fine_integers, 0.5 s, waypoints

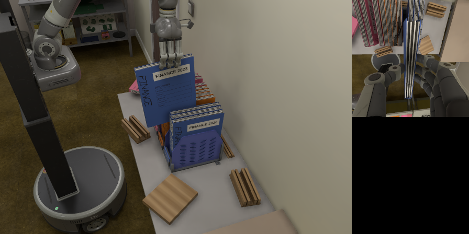R 444 -461 569, -7 -11 -99, -20 -97 13, 19, tips 0 -24 176, 30 19 178, 0 19 178, -30 19 178. Base. Camera -17 -1356 1181, 36 65 -67, 88 -48 1
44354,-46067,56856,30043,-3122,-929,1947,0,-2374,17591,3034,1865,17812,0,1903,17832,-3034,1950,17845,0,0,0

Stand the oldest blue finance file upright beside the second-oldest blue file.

45172,-46272,56617,29992,-3144,-371,449,0,-193,16611,3034,905,17505,0,686,17344,-3034,771,17407,-16,0,-3
